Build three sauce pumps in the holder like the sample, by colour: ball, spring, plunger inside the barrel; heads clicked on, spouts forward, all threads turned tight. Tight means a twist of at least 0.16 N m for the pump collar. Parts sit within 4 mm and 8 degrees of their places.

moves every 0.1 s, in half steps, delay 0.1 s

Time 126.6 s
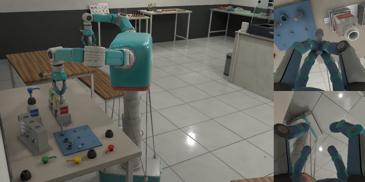C523 R405636798500600500596500529049t500469623i531500623m500531623r469500623e471590828 L398651594500600500412500548006t500509622i509500623m500490623r490500623e455589546

L462462599
L460470600
L459476604e414490567
L460482602e421488572
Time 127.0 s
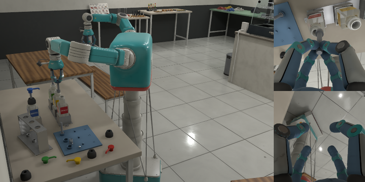C523 R405636798500600500596500529049t500469623i531500623m500531623r469500623e471590828 L390644616501600500412501548006t500509622i509500623m500490623r490500623e436587556

L466488589
L473494574
L483504546
L494514521
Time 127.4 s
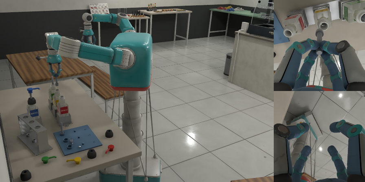C523 R405636798500600500596500529049t500469623i531500623m500531623r469500623e471590828 L383642634501600500412501548006t500509622i509500623m500490623r490500623e421585571

L499512504
hold
hold
hold
hold
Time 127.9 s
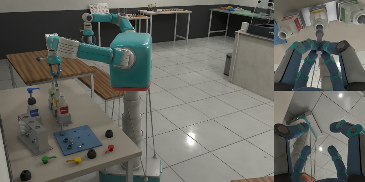C523 R405636798500600500596500529049t500469623i531500623m500531623r469500623e471590828 L382644635501600500412500548006t500509622i509500623m500490623r490500623e419587573

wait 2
L504496499
hold
L502496500
hold
L500500500
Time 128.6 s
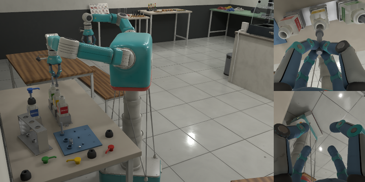C523 R405636798500600500596500529049t500469623i531500623m500531623r469500623e471590828 L383644635501600500412500548006t500509622i509500623m500490623r490500623e419587572

L500510500
L498522502498500498500
L498528502
L498528500500500498500
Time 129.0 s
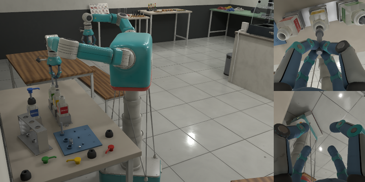C523 R405636798500600500596500529049t500469623i531500623m500531623r469500623e471590828 L382647635501600500412501548006t500509622i509500623m500490623r490500623e419588573

L500526500
L502526500
L502524500
L502518500
